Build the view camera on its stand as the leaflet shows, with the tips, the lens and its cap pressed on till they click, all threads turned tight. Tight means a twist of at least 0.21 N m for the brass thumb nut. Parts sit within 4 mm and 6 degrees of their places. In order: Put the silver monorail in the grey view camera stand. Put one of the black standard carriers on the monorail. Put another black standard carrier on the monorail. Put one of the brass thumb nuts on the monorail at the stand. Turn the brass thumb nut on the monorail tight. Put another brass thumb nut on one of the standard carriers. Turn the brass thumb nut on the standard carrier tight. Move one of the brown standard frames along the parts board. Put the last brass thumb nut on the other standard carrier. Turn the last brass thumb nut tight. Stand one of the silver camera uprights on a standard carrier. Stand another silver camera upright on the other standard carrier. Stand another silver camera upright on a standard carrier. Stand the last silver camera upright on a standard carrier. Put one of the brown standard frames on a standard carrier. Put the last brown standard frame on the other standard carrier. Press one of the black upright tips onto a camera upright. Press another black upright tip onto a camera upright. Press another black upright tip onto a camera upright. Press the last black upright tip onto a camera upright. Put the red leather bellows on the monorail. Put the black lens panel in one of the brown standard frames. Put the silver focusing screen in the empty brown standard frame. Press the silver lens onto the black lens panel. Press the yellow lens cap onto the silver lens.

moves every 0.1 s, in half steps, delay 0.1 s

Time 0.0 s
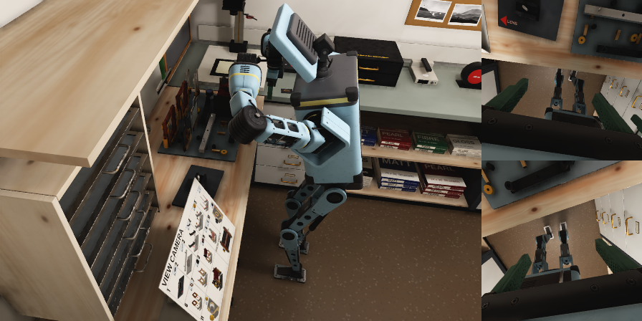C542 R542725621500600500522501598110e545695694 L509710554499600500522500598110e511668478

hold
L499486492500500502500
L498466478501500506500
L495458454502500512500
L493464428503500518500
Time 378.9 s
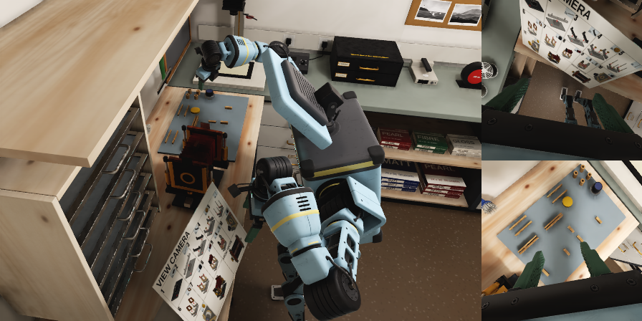C542 R466712616483590541565479573062e545682622 L511705410474596499496500600110e557682346

R492506608515514515500
R494508606515514515500
R494510606515514517500
R494510606515514517500
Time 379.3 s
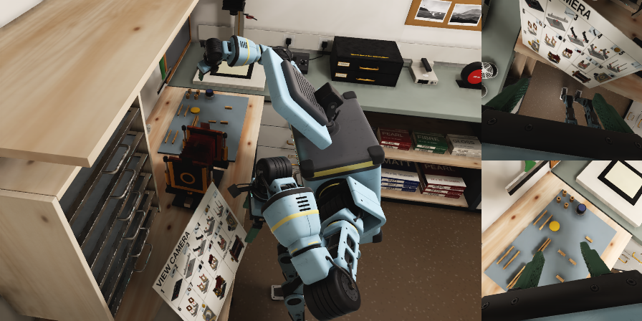C542 R465714640479583552575480563062e550689626 L511705410474596499496500600110e557682346

R494512606515514519500
R492516606515514519500
R492518604514512521500
R494520602514512521500
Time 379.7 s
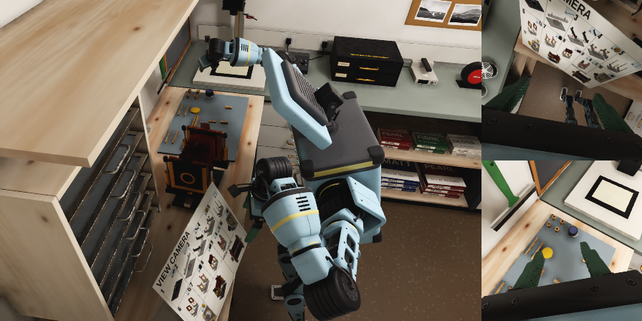C542 R464717664475573563584484552062e553694628 L511705410474596499496500600110e557682346

R494526602514514523500
R493530600514512523500
R493538596514510521500
R493550588512510521500
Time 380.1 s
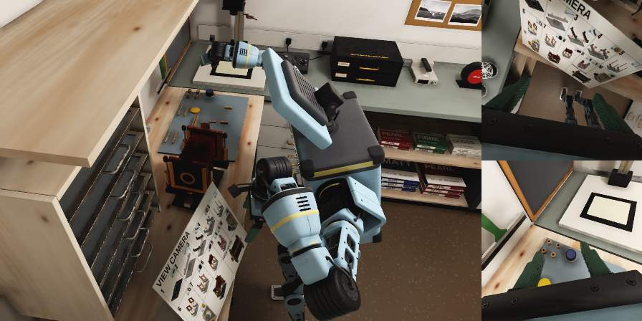C542 R463723687471561573591493542062e553697628 L511705410474596499496500600110e557682346

R492562576509506517500
R494580550505502510500
R496596524502502506500
R497604508
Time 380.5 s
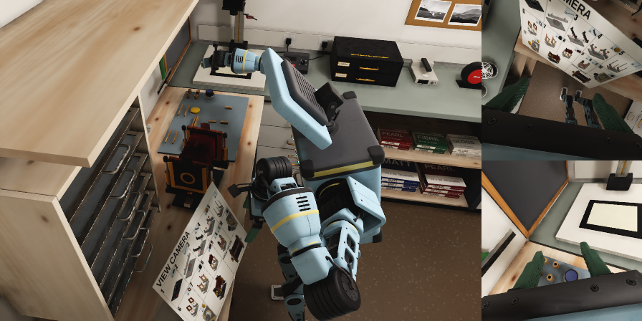C542 R462736701469554578593499537062e550700627 L511705410474596499496500600110e557682346

R496602500
R498598496500498500500
R500588498
R500572498
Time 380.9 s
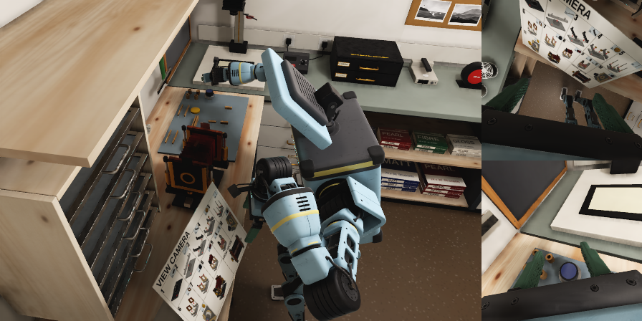C542 R462757702469553579593500537062e545706626 L511705410474596499496500600110e557682346

R500554498
R500530498
hold
hold
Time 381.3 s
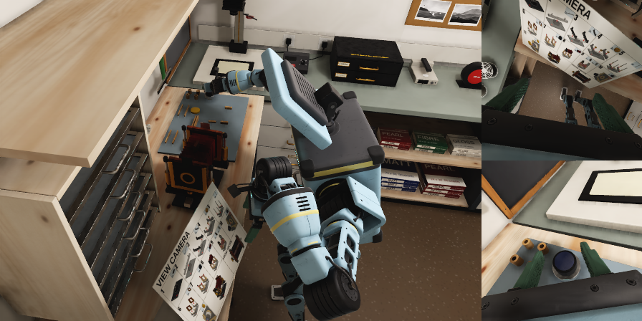C542 R462769702468553579593500537062e541710624 L511705410474596499496500600110e557682346

hold
R500518502
R500534504
R500538502
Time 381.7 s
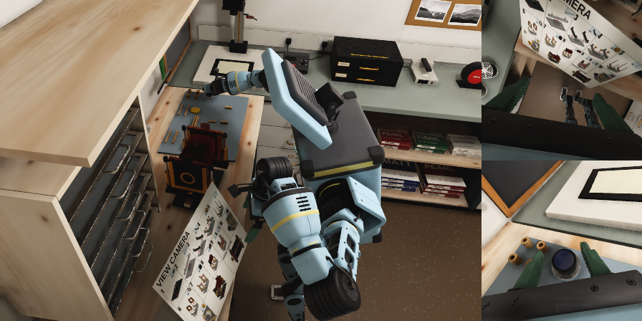C542 R462773702468553579593500537062e539712623 L511705410474596499496500600110e557682346

R500530500
R500516500
hold
hold
